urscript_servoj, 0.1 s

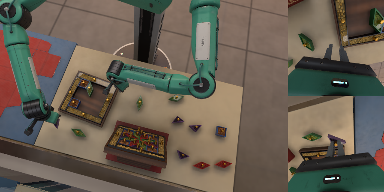R joints 77 23 -102 59 -92 69 -148, 727 -199 102, 1 0 -100, 8 -100 0, 11. L joints 70 22 -105 107 65 -74 68, 446 26 86, 0 -1 -100, -37 -93 1, 24. Torso joints 789. Base. Camera 806 247 1139, -33 -7 -94, -35 93 5
servoj([1.3424, 0.4093, -1.7744, 1.0276, -1.6080, 1.2040, -2.5768]) # right
rq_move(230) # right
servoj([1.2272, 0.3913, -1.8276, 1.8605, 1.1341, -1.2953, 1.1929]) # left
rq_move(199) # left
set_torso([0.789])
set_base([0.000, 0.000, 0.0000])

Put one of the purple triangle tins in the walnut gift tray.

servoj([1.3557, 0.4275, -1.7858, 1.1222, -1.6226, 1.2154, -2.5728]) # right
rq_move(255) # right
servoj([1.2473, 0.5192, -1.8500, 1.9175, 1.1350, -1.2712, 1.0839]) # left
set_base([0.000, 0.000, 0.0003])
